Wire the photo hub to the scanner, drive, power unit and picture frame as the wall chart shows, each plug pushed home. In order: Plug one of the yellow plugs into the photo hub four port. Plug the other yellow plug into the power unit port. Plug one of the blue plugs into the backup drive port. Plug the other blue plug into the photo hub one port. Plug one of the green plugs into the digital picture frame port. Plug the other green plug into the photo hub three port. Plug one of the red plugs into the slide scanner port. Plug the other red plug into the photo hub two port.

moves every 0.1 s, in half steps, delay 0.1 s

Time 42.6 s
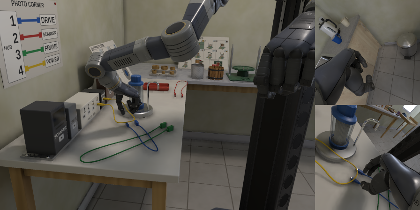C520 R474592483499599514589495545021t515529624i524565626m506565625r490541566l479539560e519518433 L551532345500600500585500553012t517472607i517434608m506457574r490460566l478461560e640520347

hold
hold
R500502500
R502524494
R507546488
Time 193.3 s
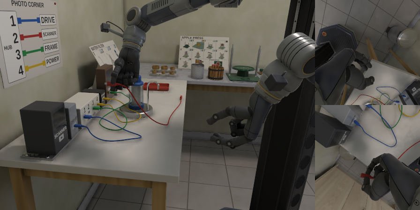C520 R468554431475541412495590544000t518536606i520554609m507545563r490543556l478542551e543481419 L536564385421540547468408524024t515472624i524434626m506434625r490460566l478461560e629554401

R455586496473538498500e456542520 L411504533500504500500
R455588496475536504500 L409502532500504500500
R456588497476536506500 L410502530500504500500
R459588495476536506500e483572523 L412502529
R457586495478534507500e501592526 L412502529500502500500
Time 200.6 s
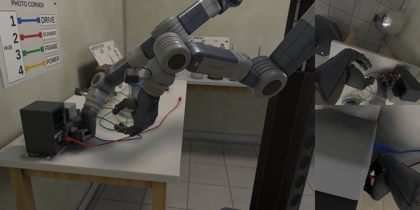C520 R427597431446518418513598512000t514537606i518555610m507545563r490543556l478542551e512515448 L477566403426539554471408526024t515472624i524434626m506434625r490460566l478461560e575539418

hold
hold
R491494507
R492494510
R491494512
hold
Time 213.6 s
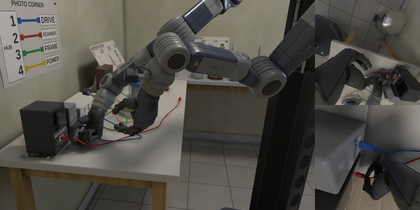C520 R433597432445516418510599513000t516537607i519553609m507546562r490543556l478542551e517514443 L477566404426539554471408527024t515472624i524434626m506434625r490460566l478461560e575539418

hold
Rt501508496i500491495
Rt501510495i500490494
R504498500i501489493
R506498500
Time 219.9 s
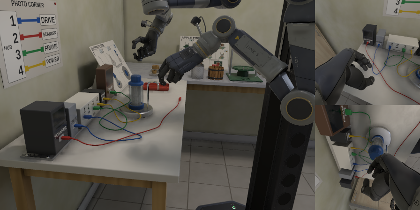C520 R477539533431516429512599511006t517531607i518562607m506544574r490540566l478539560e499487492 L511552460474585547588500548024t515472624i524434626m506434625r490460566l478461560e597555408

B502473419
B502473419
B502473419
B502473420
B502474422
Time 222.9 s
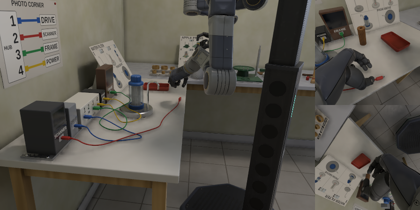C520 R561539639401516500516599499006t517531607i518562607m506544574r490540566l478539560e546487594 L531587562514585551596500473024t515472624i524434626m506434625r490460566l478461560e554550449

L501516498
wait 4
L500498500
hold
hold
hold
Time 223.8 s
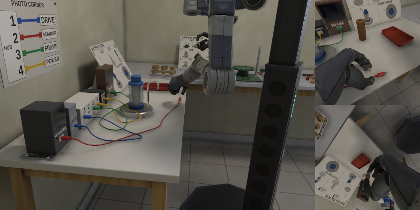C520 R561539639401516500516599499006t517531607i518562607m506544574r490540566l478539560e546487594 L531594562514585551596500473024t515472624i524434626m506434625r490460566l478461560e553550449

L510516529500504500500
L518534556500508500500
L515538546
L507534522
L502528505
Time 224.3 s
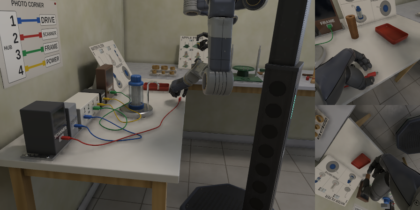C520 R561539639401516500516599499006t517531607i518562607m506544574r490540566l478539560e546487594 L534601570516585550595500470024t515472624i524434626m506434625r490460566l478461560e554553457

L501520498
hold
L501502498500502500500
hold
hold
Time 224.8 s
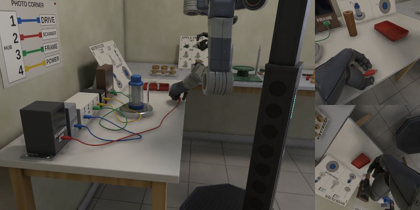C520 R561539639401516500516599499006t517531607i518562607m506544574r490540566l478539560e546487594 L534604571517585550595500469023t515472624i524434626m506434625r490460566l478461560e554553458

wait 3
L501502496
hold
hold
Lt500495500i500506500m500505500
L501500498
Lt500495500i500507500m500505500
L501500498t500495500i500507500m500505500
Lt500496500i500507500m500505500
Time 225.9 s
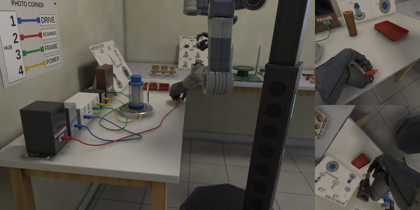C520 R561539639401516500516599499006t517531607i518562607m506544574r490540566l478539560e546487594 L534604571517585550595500469014t515468624i524440626m506438625r490460566l478461560e554553458

Lt500495500i500507499m500505500
Lt500500499i500502499m500505500
Lt500496498i499504498m500501499
Lt501491497i499505498m499502498r500500499l501500499
Lt501486496i498507498m499503498r500500497l501500497
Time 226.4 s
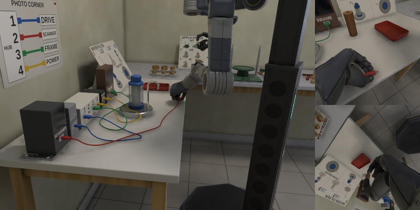C520 R561539639401516500516599499006t517531607i518562607m506544574r490540566l478539560e546487594 L534604570517585550595500469008t515467624i524445626m507443626r490460566l478461560e554553458

Lm499505498
Li498508497m500505498r500500497l501500497
Lr500500497l501499497
hold
Lt502490497i499506498m500504498r500500497l500500498
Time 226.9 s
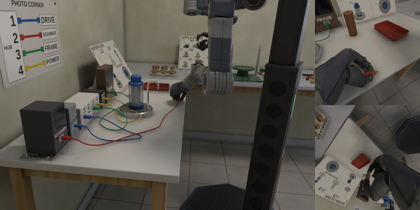C520 R561539639401516500516599499006t517531607i518562607m506544574r490540566l478539560e546487594 L534604570517585550595500469006t514465624i524446626m506443625r490460562l479461555e554553458

Lt502491498m500503499l500500498
Lr500499497
Ll500499498
hold
hold
L501494498r499499499l500499499
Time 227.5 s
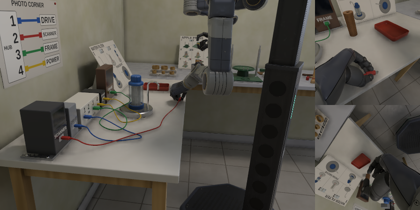C520 R561539639401516500516599499006t517531607i518562607m506544574r490540566l478539560e546487594 L534604570517585550595500469006t515465625i525446626m507443625r490459557l479459552e554553458

L501488498
L503472499
L503452499
L501456498
L501478498
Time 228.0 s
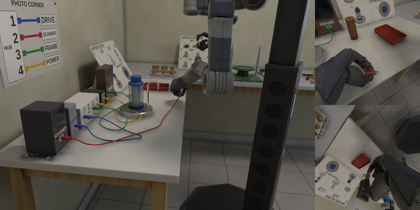C520 R561539639401516500516599499006t517531607i518562607m506544574r490540566l478539560e546487594 L534597571517585550595500469006t515465625i525446626m507443625r490458556l478459551e554553457

hold
hold
Lt502489497m499505498r500499500
Lt503484495i497509497m499507497
Lt503484494e512500502
hold
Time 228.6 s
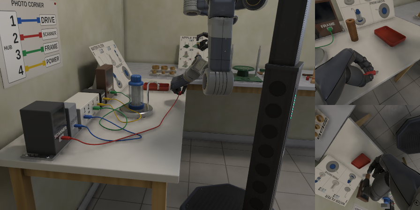C520 R561539639401516500516599499006t517531607i518562607m506544574r490540566l478539560e546487594 L534596570517585550595500469006t515465625i525445626m506443625r490458556l478459551e554553457

Li498510496r500499499e518500503
Le523500502
hold
L501498498e518500503
Le522500504
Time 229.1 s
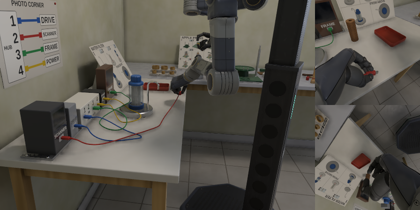C520 R561539639401516500516599499006t517531607i518562607m506544574r490540566l478539560e546487594 L534596570517585550595500469005t515464624i525446626m506443625r490457556l478459551e558553458

Le520500503
Le518500503
L498498489500492496500
L494494466496476482500
L491492450494464470500
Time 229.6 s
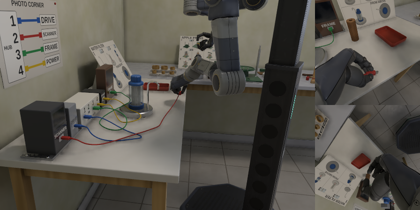C520 R561539639401516500516599499006t517531607i518562607m506544574r490540566l478539560e546488594 L534595570517585550596498471005t515464624i525446626m506443625r490457556l478459551e564553458

L489492443495458468500t503483494m499507496
L489490443495458468500t503481493i497511496m499508496
L489490445493460467500t504479492i496512495m499509495
L488492446493460467500t504478492i496513495
L491492445493460467500
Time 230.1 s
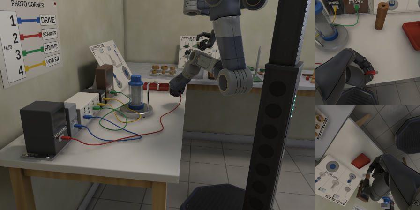C520 R561539639401516500516599499006t517531607i518562607m506544574r490540566l478539560e546487594 L531593555522581554595469508005t515464624i524446626m506443625r490457556l478459551e568551455

R490498481503494497500e490488481 L491492443493460467500
R465500444505484491500e473484436 L490492441495460468500e528494504
R449500415509476486500e463488394 L488492436501460468500
R442500404510472485500 L485496430511460472500t503481493i498512495m500507497
R442500404511470483500 L485498426518460475500t502485495i498511496m500506498
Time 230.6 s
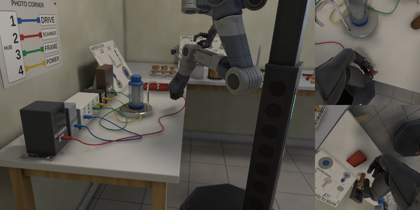C520 R554539629403522490522598505006t517531607i518562607m506544574r490540566l478539560e542485582 L528591540525576560571444542005t515464624i523445626m505444624r490457556l478459551e576549454

R443500406511472483500 L485498426522460476500
R444500409510472485500 L487498427522460476500m500506497
R444500409509472486500e523484359 L487498427522460476500
R443500408510472485500 L486498429522460476500
R443500408510472485500 L486498429520460475500
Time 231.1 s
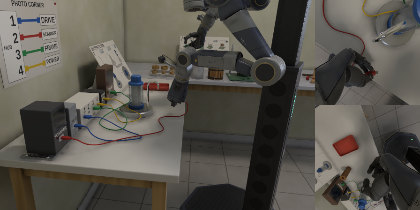C520 R539540602413538468533592522006t517531607i518562607m506544574r490540566l478539560e542483543 L524590521513557581536421550005t515464624i524445626m506443625r490457556l478459551e594540451

R443502408510472485500 L485496426522460476500
R443502408510472485500 L475492424525460479500e515496527
R443500408510472485500 L460490423525462484500e497512531
R441500407510472485500 L443484423525466490500e476528536
R441502407510472485500 L432480425526466495500e458538538
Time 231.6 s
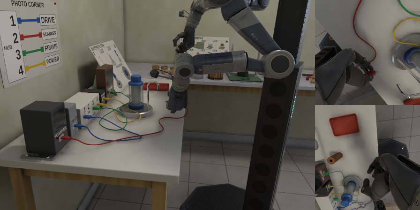C520 R523541576431554452538583540006t517531607i518562607m506544574r490540566l478539560e559482512 L516587500489537592501407538005t515464624i524445626m506443625r490457556l478459551e600538458

R441502407508472484500 L429480427526466495500t502483494
R443502408509472486500 L426482434523470496500t503481493i497512495m500507496
R443502408509472486500e527500478 L419488453520474497500t503479492i497513495m500508496
R443502406510472485500e515496489 L415496477518478498500t503478492m500509496
R441500405508472484500 L415502500511484500500i497513494
